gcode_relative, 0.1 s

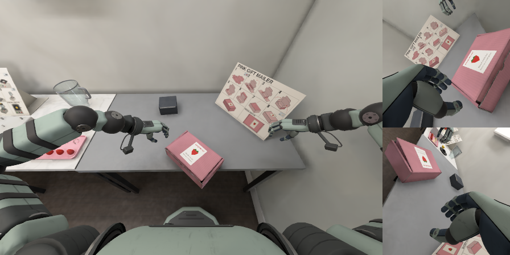R 436 -372 993, 6 13 -99, 45 88 14, 35, tips 13 16 105, 18 63 105, 3 63 105, -10 63 102. L 429 130 994, 7 -12 -99, -48 87 -14, 35, tips 13 -16 104, 18 -63 105, 3 -63 105, -11 -64 102. Base. Head 0 52. Camera 129 -2 1453, 61 0 -79, 0 -100 0

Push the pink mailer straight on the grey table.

T2 G91 G1 X0.0 Y0.0 Z0.0 A0.0 B0.0 C0.0 S34.8
